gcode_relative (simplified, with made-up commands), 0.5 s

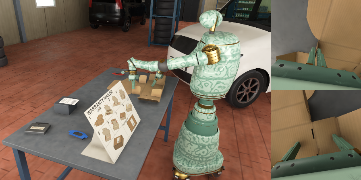R 473 -151 818, 40 1 -92, 3 -100 0, 110. L 598 111 866, -8 0 -100, 3 -100 0, 8. Base. Camera 202 1614 1571, 22 -88 -43, -96 -26 4

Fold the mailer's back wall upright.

T2 G91 G1 X-5.2 Y-1.6 Z3.1 A-0.1 B-1.0 C-0.4 S4.6
